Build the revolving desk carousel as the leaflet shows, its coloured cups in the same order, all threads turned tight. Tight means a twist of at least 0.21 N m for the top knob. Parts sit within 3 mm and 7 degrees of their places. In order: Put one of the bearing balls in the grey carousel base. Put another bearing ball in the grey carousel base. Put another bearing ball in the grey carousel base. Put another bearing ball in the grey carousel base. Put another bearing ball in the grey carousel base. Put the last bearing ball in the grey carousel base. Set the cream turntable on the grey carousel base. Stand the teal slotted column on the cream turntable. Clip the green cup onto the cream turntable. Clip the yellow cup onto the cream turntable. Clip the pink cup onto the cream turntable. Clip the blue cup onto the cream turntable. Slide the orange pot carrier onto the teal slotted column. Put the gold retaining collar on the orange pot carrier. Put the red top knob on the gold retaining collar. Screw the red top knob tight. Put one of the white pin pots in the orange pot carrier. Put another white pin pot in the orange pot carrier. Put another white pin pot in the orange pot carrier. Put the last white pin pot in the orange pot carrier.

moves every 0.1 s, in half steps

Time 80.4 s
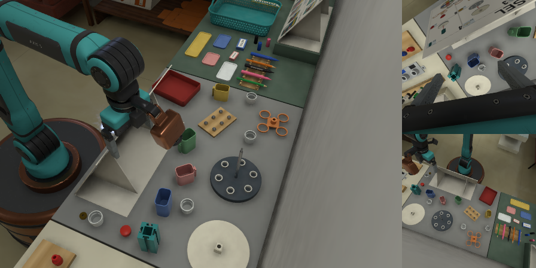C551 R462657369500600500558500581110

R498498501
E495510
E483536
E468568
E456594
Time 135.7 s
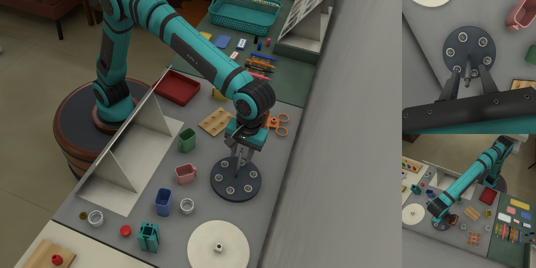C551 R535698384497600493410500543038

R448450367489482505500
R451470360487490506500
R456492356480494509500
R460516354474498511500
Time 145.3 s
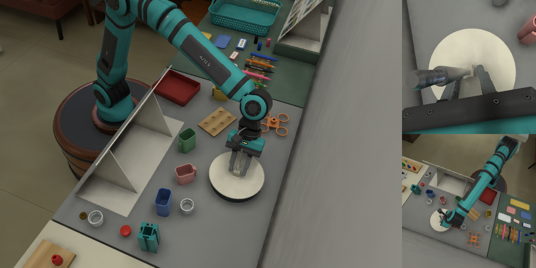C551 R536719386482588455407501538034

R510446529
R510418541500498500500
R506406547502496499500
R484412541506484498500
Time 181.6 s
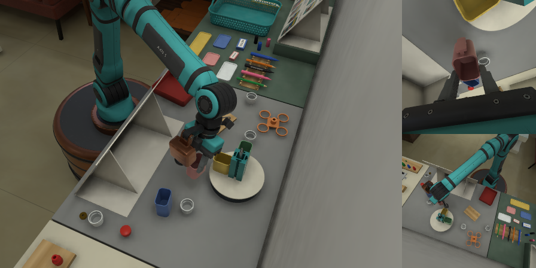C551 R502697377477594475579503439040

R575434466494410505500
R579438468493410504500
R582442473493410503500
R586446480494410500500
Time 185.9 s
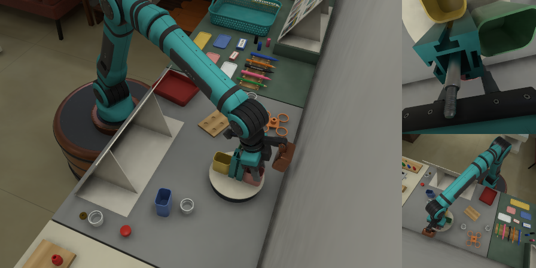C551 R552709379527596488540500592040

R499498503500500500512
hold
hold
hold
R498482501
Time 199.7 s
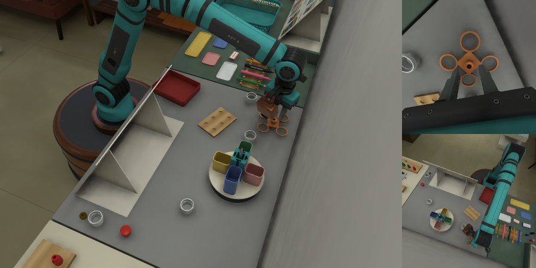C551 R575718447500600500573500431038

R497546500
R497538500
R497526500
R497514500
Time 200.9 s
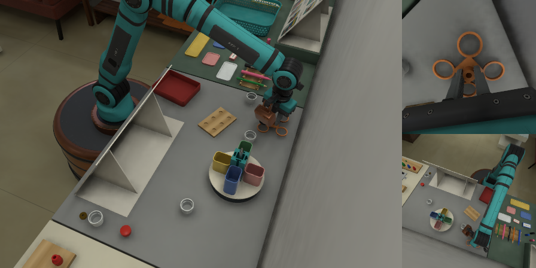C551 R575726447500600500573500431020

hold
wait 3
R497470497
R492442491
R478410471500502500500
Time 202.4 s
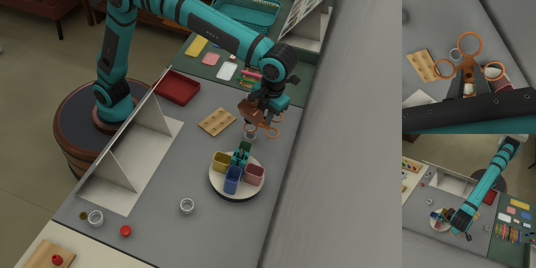C551 R555690416501600500566500425020

R424422386499508502500
R424430386499508502500
R427440390500508500500
R438460408500508500500
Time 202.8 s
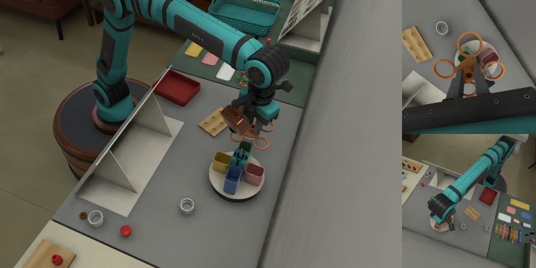C551 R542678395500600501562500422020

R452482432499506502500
R472510461499504502500
R487528480
R496526495
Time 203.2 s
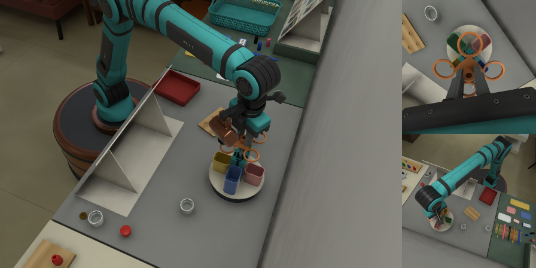C551 R536678386500600501560500420020

hold
hold
hold
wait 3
R501498506
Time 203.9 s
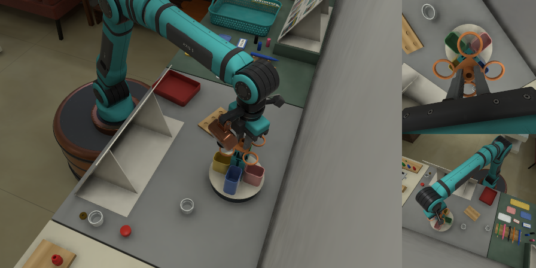C551 R535680385500600500560500420020

hold
hold
hold
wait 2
R500500503
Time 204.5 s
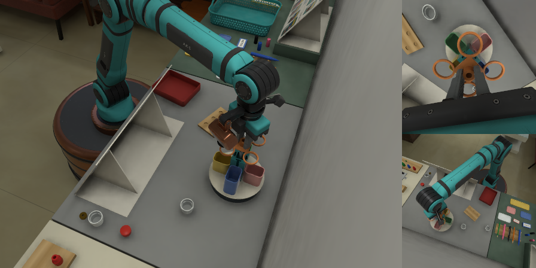C551 R536680386500600500560500420020

R499504502
R499508502
R498510503
R499510504
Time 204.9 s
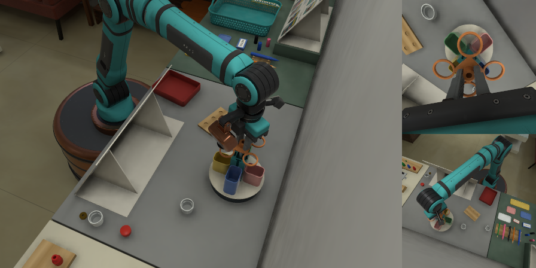C551 R536682386500600500560500420020

R499510504
R499510502498500499500
R499512502
R499510502
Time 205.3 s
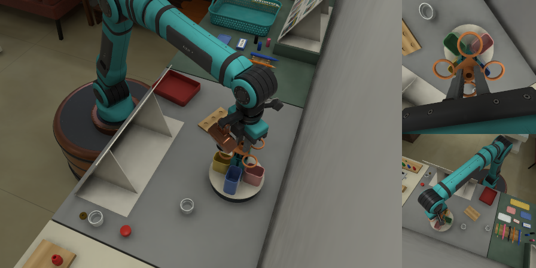C551 R535684386501600500560500420020

R500512503
R500510503
R499510502
R499510502
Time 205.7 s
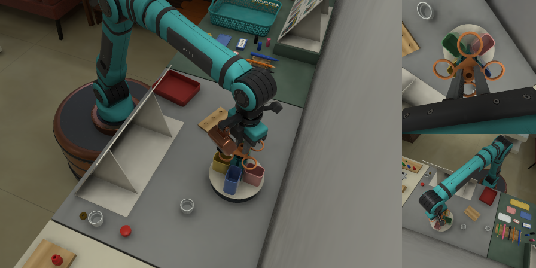C551 R536687386500600500560500420020

R499510502
R500512503
R500510503
R500510503
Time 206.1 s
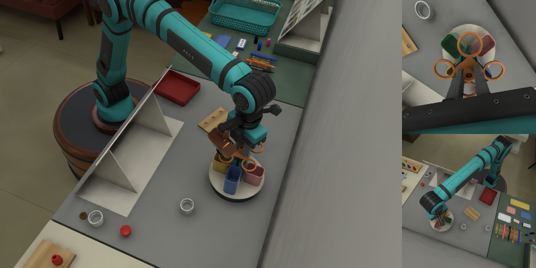C551 R536689386500600500560499420020

R499510502
R498510503
R498510503
R499510502
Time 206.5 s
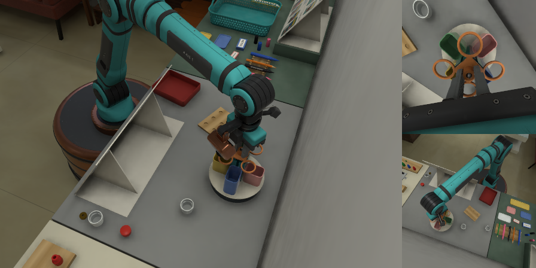C551 R535691386501600500560499420020

R500510503
R500512503
R500508503
R499504502
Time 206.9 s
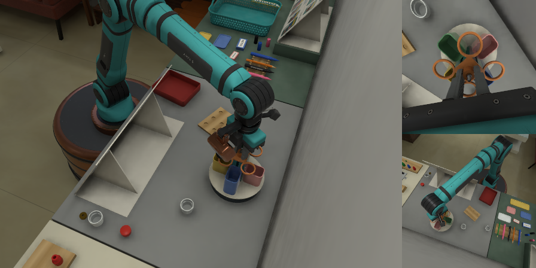C551 R536694386500600500560499420020

hold
hold
R499500502500500500512
hold
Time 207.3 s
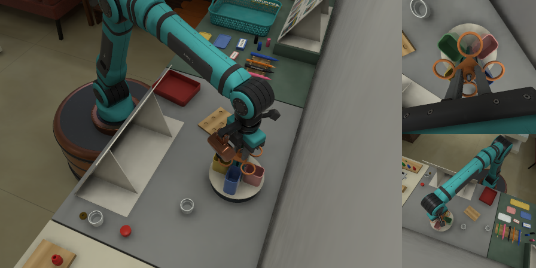C551 R536694386500600500560500420032

hold
hold
R498482503
R498458503
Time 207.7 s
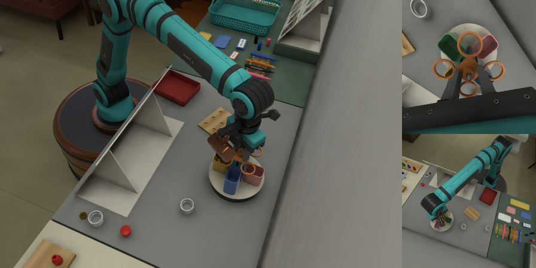C551 R536693386500600500560500420032

R491440498
R477438491501500498500
R451454476505500496506
R419476462511500496500
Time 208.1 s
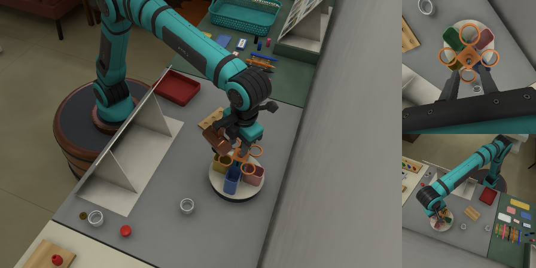C551 R531684383502600502560500420038

R393496450512500494500
R376514443515498494500
R370524441515498494500
R366534439515498494500
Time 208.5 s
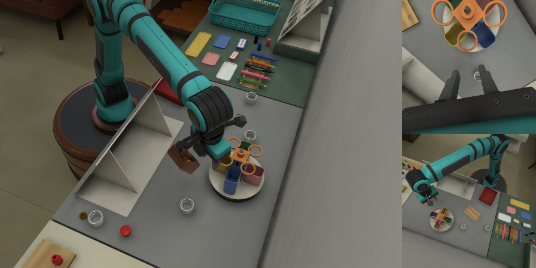C551 R509687373506599511561505421038

R366538441514498495500
R365538443514498495500
R367538443514498495500
R367538442513498493500
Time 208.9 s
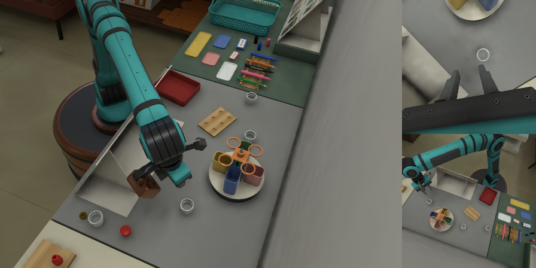C551 R486694362509598519562510422038

R366538443513500493500
R365540444513500493500
R366538447512502494500
R365538451511504493500
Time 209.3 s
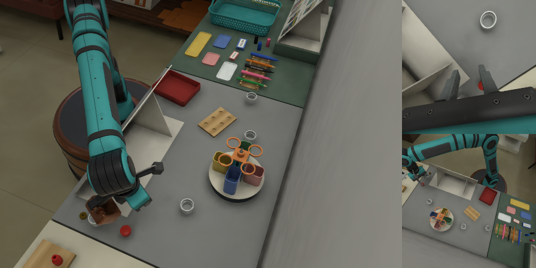C551 R462701352514595527562513423038

R362534461506512492500
R359532472502524491500
R356530490495540491500
R358530509489556492500
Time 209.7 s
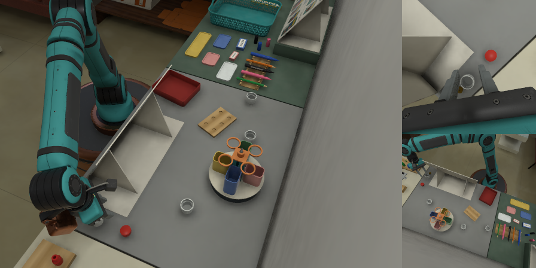C551 R438707347524594525549510414038

R372534524484564495500
R393538529483564498500
R426544525485550499500
R458548518490530499500
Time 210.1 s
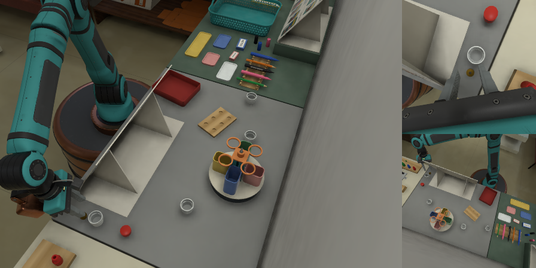C551 R420715352533594506516501401038

R482540509496512501500
R495524503
hold
hold
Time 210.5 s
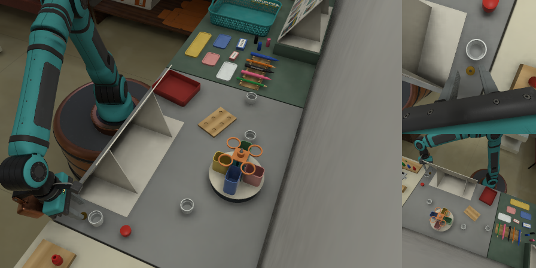C551 R419720352532595505513500401038

hold
hold
R500510502
R500524502
R500540502
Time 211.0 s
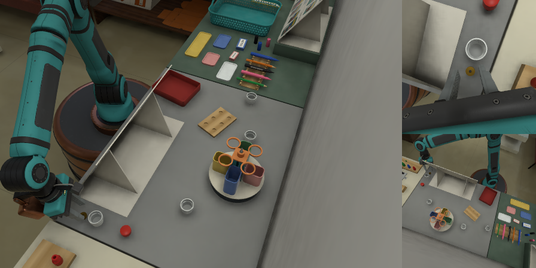C551 R419722352532595505513500401038

R500544502
R500536502
R500526502
hold
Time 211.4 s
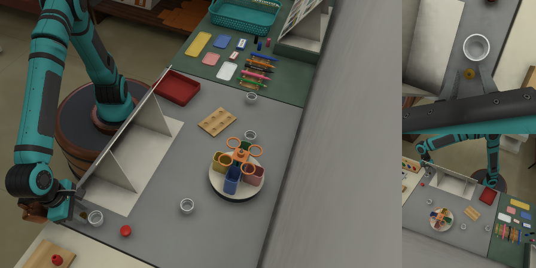C551 R419729352532595505513500401038

hold
hold
R500498502498500500489
hold
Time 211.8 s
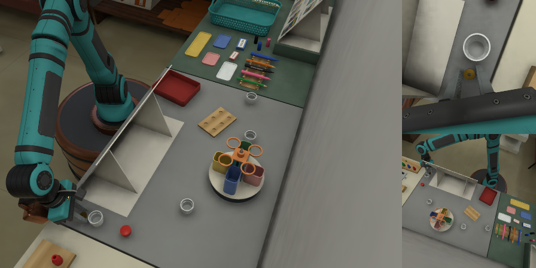C551 R419729352532595504513500401027

hold
hold
R499496504500500500473
hold
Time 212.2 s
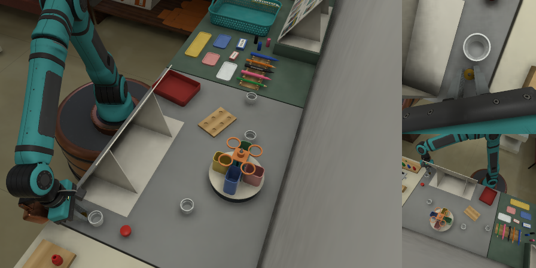C551 R419729352532595504513500401020

hold
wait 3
R498468500
R500440498500498500500
R505410493502488500500
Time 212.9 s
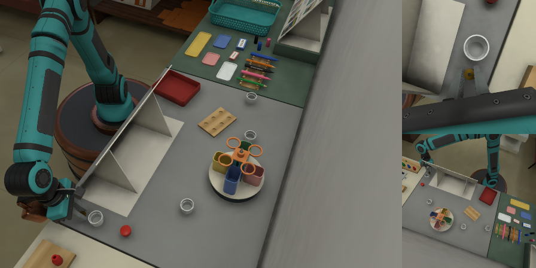C551 R419727352532595504513500401020

R518404488504474499500
R547416485509450495500
R580432487511432494500
R612446493514416495500
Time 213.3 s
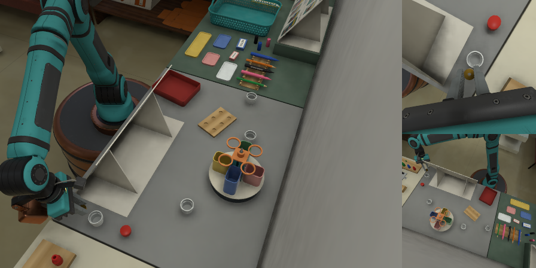C551 R425711349531594516537503407020

R633452502514410497500
R644452517511418497500
R648452530507430498500
R646448543503448497500
